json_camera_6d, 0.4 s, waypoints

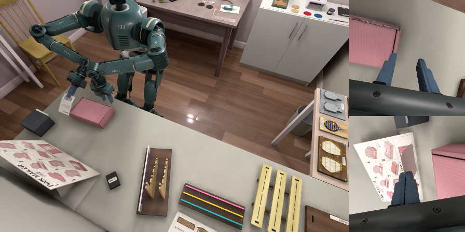R -601 -116 1069, -37 92 -16, 15 23 96, 0. L -366 -90 1025, 1 56 83, 93 29 -21, 36. Base. Camera 976, 1 -56 -83
{"right": {"position": [-0.601, -0.116, 1.069], "rotation": [-0.918, -0.331, 0.220, 0.147, 0.230, 0.962], "gripper": 0.000}, "left": {"position": [-0.366, -0.090, 1.025], "rotation": [0.361, -0.773, 0.522, 0.933, 0.295, -0.208], "gripper": 0.036}, "base": [0.000, 0.000, 0.000]}

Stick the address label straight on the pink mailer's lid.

{"right": {"position": [-0.527, -0.116, 1.077], "rotation": [-0.927, -0.312, 0.206, 0.138, 0.227, 0.964], "gripper": 0.000}, "left": {"position": [-0.366, -0.090, 1.025], "rotation": [0.361, -0.773, 0.522, 0.933, 0.295, -0.207], "gripper": 0.036}, "base": [0.000, 0.000, 0.000]}
